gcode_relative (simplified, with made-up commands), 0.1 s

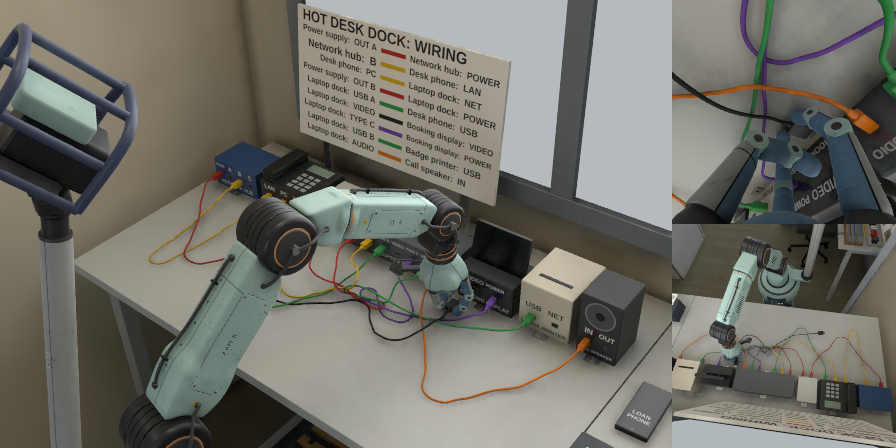R 589 -131 16, 12 0 -99, 99 6 12, 28, tips 0 28 102, 17 8 148, -17 9 148. Base. Camera -504 -883 1179, 59 56 -58, 65 -76 -7

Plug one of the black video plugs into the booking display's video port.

G91 G1 X0.0 Y0.0 Z0.0 A0.0 B0.0 C0.0 S11.1
M100 (index) -4.2 -1.6 -2.6
M100 (middle) 4.1 -1.5 -2.6
